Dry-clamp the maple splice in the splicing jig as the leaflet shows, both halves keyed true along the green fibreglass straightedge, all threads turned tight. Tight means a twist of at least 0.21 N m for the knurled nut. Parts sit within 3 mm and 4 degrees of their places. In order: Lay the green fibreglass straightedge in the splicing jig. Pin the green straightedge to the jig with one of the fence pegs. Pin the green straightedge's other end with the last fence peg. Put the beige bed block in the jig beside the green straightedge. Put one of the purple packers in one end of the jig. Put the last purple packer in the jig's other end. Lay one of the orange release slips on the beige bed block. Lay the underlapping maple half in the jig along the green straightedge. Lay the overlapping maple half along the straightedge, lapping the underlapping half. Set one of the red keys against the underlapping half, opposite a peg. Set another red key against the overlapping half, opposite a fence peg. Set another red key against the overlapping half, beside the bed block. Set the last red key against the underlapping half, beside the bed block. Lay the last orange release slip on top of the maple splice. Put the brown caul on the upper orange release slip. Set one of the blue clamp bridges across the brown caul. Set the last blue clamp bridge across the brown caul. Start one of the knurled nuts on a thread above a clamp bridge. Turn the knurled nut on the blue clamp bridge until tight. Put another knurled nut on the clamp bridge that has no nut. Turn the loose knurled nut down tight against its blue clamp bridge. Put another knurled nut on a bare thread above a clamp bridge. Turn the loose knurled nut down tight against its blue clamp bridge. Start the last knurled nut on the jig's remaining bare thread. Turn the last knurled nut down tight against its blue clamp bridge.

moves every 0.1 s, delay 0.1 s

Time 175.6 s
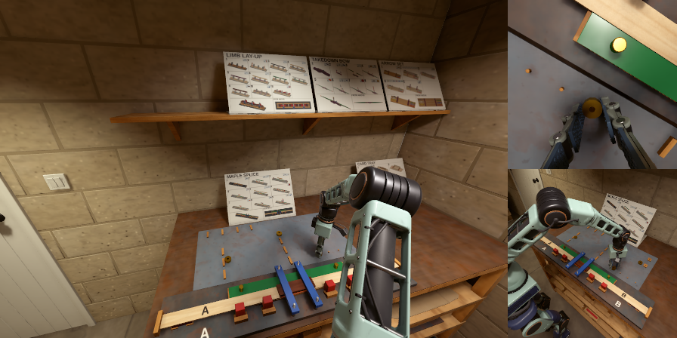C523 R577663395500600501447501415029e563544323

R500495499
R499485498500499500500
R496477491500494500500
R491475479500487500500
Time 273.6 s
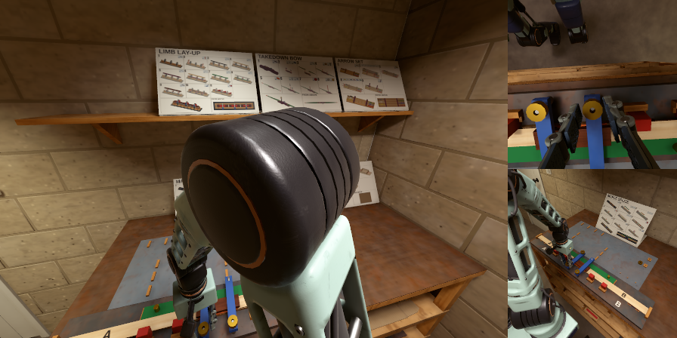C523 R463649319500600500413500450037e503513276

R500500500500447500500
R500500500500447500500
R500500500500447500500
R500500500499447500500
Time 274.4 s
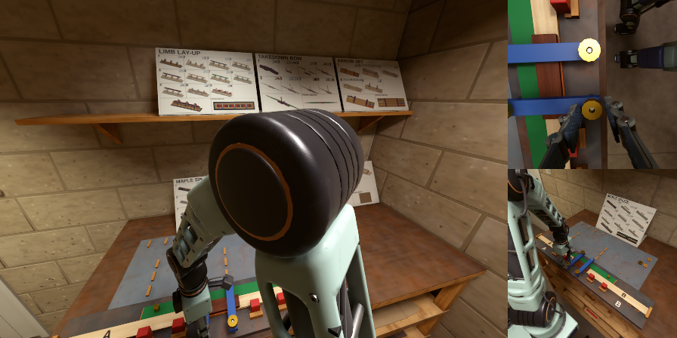C523 R463649318500600500552500415037e506513280

R500501500500447500500
R500500500500451500500
R500500500500470500500e499500500
R500500500500490500500
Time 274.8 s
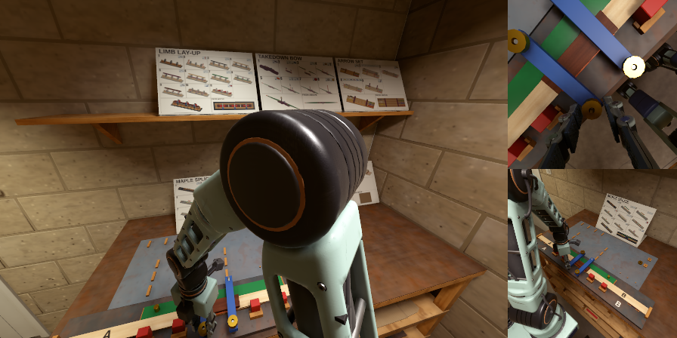C523 R463649318500600500597500476037e508513282

hold
hold
R500500500500508500480
R500500500500518500500
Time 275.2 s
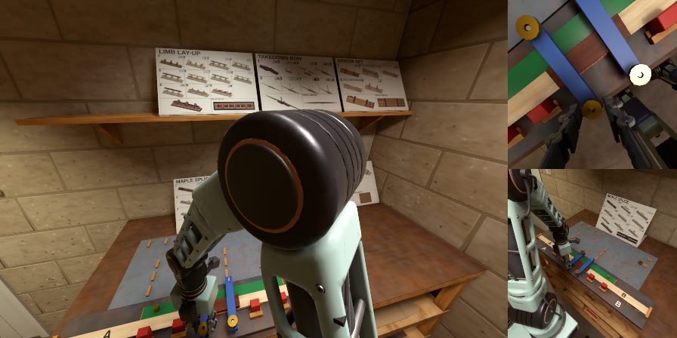C523 R463649318500600500599500485037e507513282

R500500500500532500500
R501500500500545500500
R501500500500551500500
R501500500500552499500
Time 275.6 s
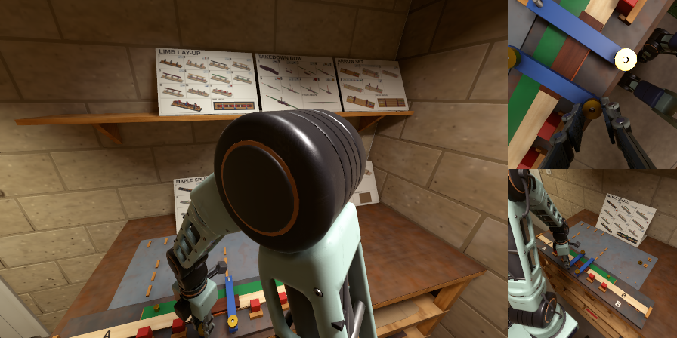C523 R463649319500600500582500442027e507513281

R501500500500553499500
R501500499500553500500
R501500499500551500500
R501500499500551499500
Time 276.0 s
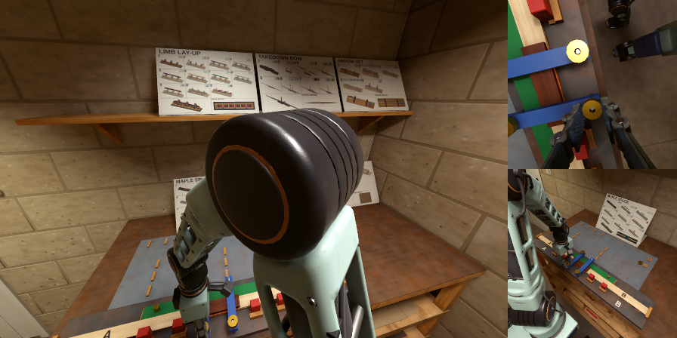C523 R463649319499600500515500401027e505513279

R501500499500552499500
R501500499500553499500
R501500499500552499500
R501500499500552499500
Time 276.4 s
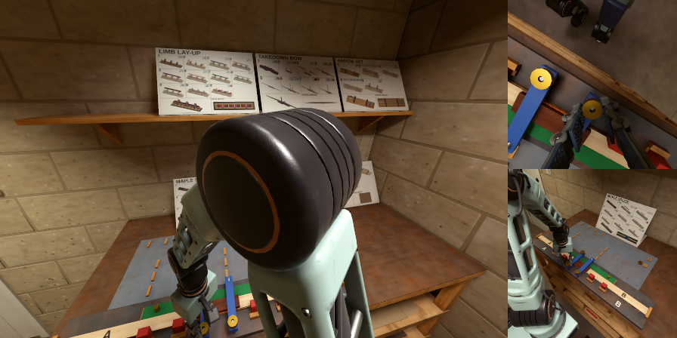C523 R463649319499600500442500419027e504513278

R501500499500552499500e493500493
R501500499500553499500
R501500499500552499500
R501500499500552499500
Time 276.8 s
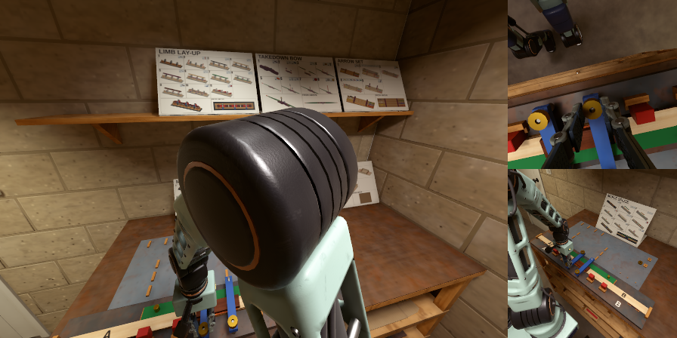C523 R463650319499600500401499485027e502513276

R501500499500551499500
R501500499500551499500
R501500499500552499500
R501500499500552499500
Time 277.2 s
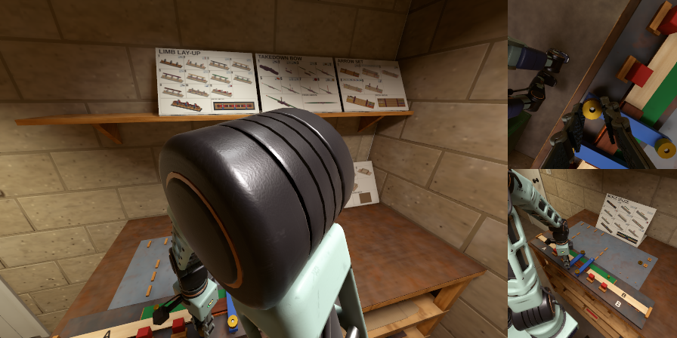C523 R463650319499600500420499560027e500513274

R500500499500552499500
R500500499500552499500
R500500499500552499500
R501500500500552500500e490503491
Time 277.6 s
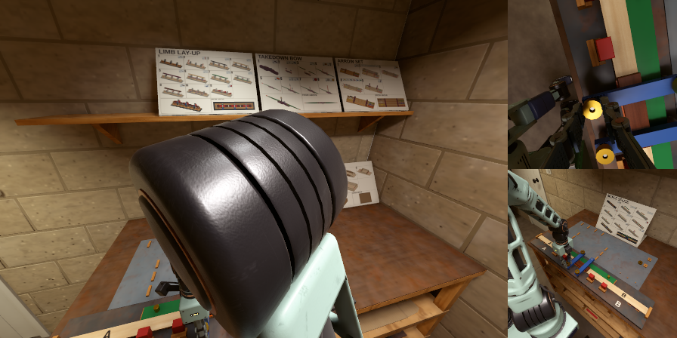C523 R463650319500600501486499599027e498514271

R501500500500552500500
R501500500500552499500
R501500500500553499500e484506485
R501500500500548499500e475510476
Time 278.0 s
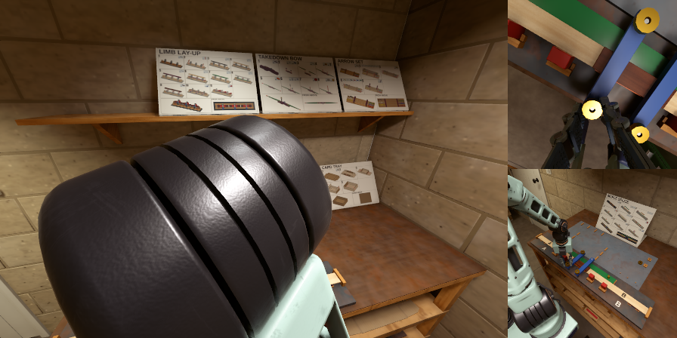C523 R463650319500600500561500579027e494515267

R500499500500530500500
Re491504492
hold
R501499500500500500500
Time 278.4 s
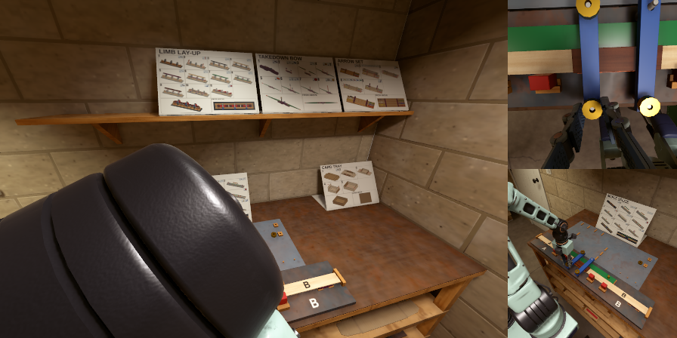C523 R463650318500600500590500544027e487517261

R501499500500499500510
R501499500500492500509e499501499
R501500500500483500500
R500501500500468500500e504499505
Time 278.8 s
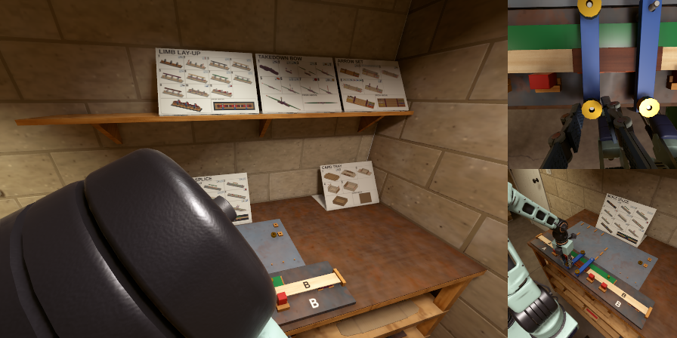C523 R463650318500600500588500548036e487518260

R500500500500455500500
R500499500500450500500
R500500500499449500500
R499500500499449500500
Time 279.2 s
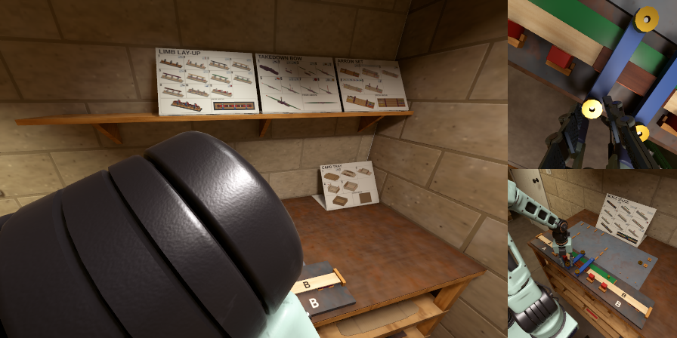C523 R463649318500600500545500590036e490516264

R499500500500449500500
R500500500500448500500
R501500500500448500500
R500500501500449501500
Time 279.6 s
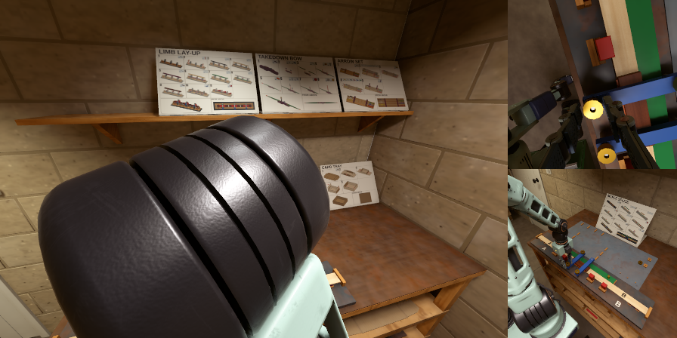C523 R463650318500600500468500595036e495514269

R500499500499448501500
R500500500499448500500
R500500500500448500500
R500500500500449500500
